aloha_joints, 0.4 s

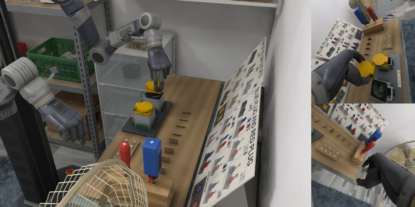R joints 12 -5 6 132 11 -91 -14, 369 -254 183, 0 0 -100, 100 -1 0, 26, tips 15 18 124, 15 75 125, 6 43 74, -10 41 66, -21 39 60. L joints 25 28 -28 97 42 -93 -40, 489 133 181, 1 -1 -100, -57 82 -1, 52, tips 15 -13 124, 24 -81 126, 6 -81 125, -10 -42 56, -22 -42 51. Torso joints 666. Base. Camera 818 -795 743, -28 78 -55, 94 33 -1
[0.444, 0.481, -0.483, 1.687, 0.725, -1.622, -0.696, 0.55, 0.015, -0.013, 0.124, 0.024, -0.081, 0.126, 0.006, -0.081, 0.125, -0.010, -0.042, 0.056, -0.022, -0.042, 0.051, 0.209, -0.080, 0.113, 2.297, 0.196, -1.595, -0.241, 0.27, 0.015, 0.018, 0.124, 0.015, 0.075, 0.125, 0.006, 0.043, 0.074, -0.010, 0.041, 0.066, -0.021, 0.039, 0.060, 0.666, 0.000, 0.000, 0.000]

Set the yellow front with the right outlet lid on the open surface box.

[0.595, 0.383, -0.436, 1.713, 0.745, -1.683, -0.890, 0.39, 0.015, -0.022, 0.124, 0.024, -0.075, 0.125, 0.006, -0.078, 0.124, -0.010, -0.042, 0.056, -0.021, -0.042, 0.051, 0.209, -0.079, 0.113, 2.296, 0.195, -1.594, -0.241, 0.27, 0.015, 0.018, 0.124, 0.015, 0.075, 0.125, 0.006, 0.043, 0.074, -0.010, 0.041, 0.066, -0.021, 0.039, 0.060, 0.666, 0.000, 0.000, 0.000]
